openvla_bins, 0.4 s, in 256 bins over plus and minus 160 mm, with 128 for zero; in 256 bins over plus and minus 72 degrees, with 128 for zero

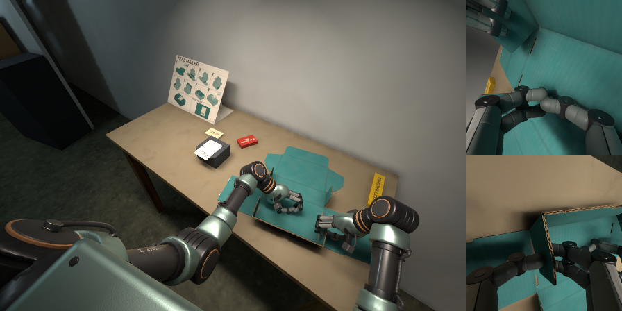R 296 254 648, -33 49 80, -83 -55 0, 0, tips 0 -9 125, 12 7 131, -12 7 133. L 238 207 741, 72 63 28, -68 57 46, 0, tips 0 4 128, 12 -4 131, -12 -4 130. Base. Camera 694, 0 -70 -71

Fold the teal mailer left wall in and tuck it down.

134 127 144 125 130 127 0 128 126 129 128 127 128 128 126 126 128 128 128 128 128 128 0 128 128 128 128 128 128 128 128 128 128 128 128
